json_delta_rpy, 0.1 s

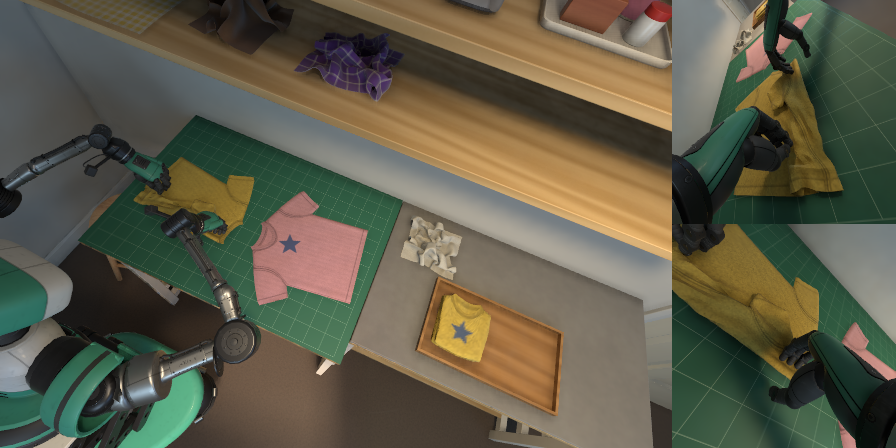R 562 -140 23, -17 -1 -98, 98 4 -17, 44, tips 15 17 125, 21 76 126, 4 76 125, -12 77 122, -28 78 109. L 628 85 41, -1 -1 -100, -19 98 -1, 0, tips 14 -48 121, 22 -54 125, 4 -54 123, -12 -53 122, -28 -55 110. Base. Camera 249 -604 1007, 48 10 -87, 40 -91 12

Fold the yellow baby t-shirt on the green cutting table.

{"right": {"grip": 0.47}, "left": {"position": {"x": 5.1, "y": -0.2, "z": -1.3}, "thumb": {"thumb_x": -1.9, "thumb_y": 21.2, "thumb_z": 9.5}, "index": {"index_x": 0.1, "index_y": -11.6, "index_z": 5.2}, "middle": {"middle_x": -0.1, "middle_y": -4.8, "middle_z": 3.0}, "ring": {"ring_x": 0.0, "ring_y": 1.5, "ring_z": 0.0}, "little": {"little_x": -0.1, "little_y": 1.9, "little_z": 0.0}}}
